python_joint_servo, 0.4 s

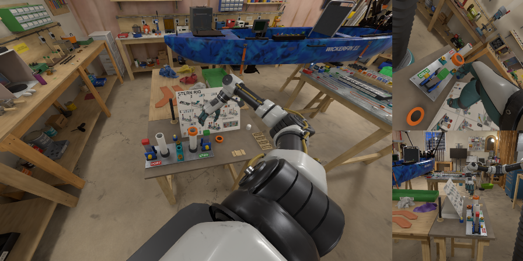R joints 12 68 88 107 -85 -73, 405 -463 1047, 10 6 -99, 29 95 8, 67, tips 15 6 124, 23 87 125, 6 88 125, -10 40 66, -22 40 59. Torso joints 444. Base. Head -41 47. Camera 51 -60 1546, 51 -45 -73, -66 -75 0
arm.servo_j([0.215, 1.193, 1.544, 1.864, -1.492, -1.281])
arm.gripper.move(0.067)
arm.move_thumb(0.015, 0.006, 0.124)
arm.move_index(0.023, 0.087, 0.125)
arm.move_middle(0.006, 0.088, 0.125)
arm.move_ring(-0.010, 0.040, 0.066)
arm.move_little(-0.022, 0.040, 0.059)
torso.move(0.444)
base.move(0.000, 0.000, 0.000)
head.move(-0.720, 0.817)

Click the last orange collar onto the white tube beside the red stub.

arm.servo_j([0.122, 1.120, 1.326, 1.751, -1.401, -1.372])
arm.move_index(0.023, 0.088, 0.125)
arm.move_ring(-0.010, 0.041, 0.065)
arm.move_little(-0.021, 0.040, 0.058)
head.move(-0.717, 0.818)
